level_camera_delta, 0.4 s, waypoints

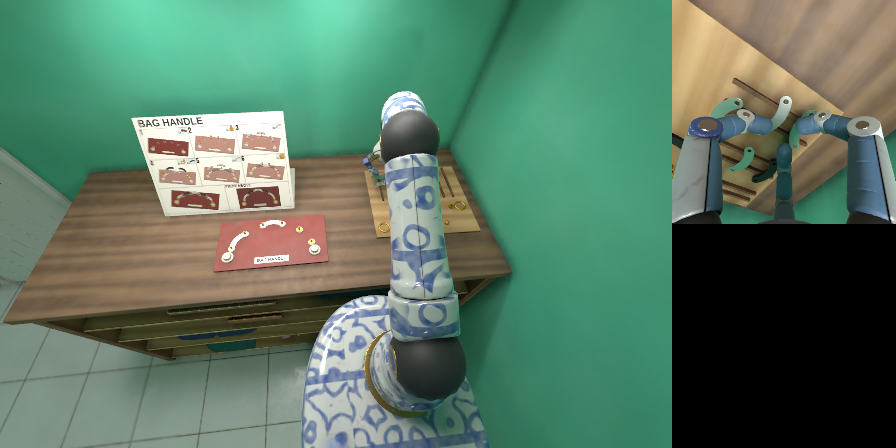R 161 663 653, 0 100 0, -15 0 99, 30, tips 0 -23 133, 20 11 132, -19 12 132. Base. Head -6 56. Camera 711, 0 82 57, 100 0 0

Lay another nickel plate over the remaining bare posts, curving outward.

R500529500500499500500t500500500i500500500m501499500
